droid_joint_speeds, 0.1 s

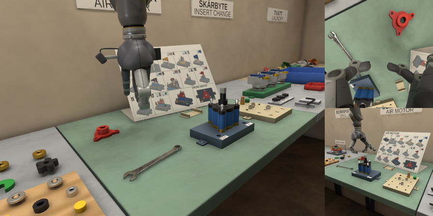R joints -6 52 12 95 -29 38 44, 624 143 105, 3 -2 -100, 91 -41 3, 40, tips 0 -33 158, 30 125 157, 0 31 160, -30 122 159. Torso joints 936. Base. Camera 160 424 250, 76 -58 -28, -62 -78 -7

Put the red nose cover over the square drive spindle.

[-0.19, 0.55, 0.03, -0.98, -0.10, 0.52, -0.16, 0.69, 0.000, -0.009, -0.004, 0.000, 0.000, 0.000, 0.000, 0.012, 0.000, 0.000, 0.000, 0.000, 0.002, 0.000, 0.000, 0.00]
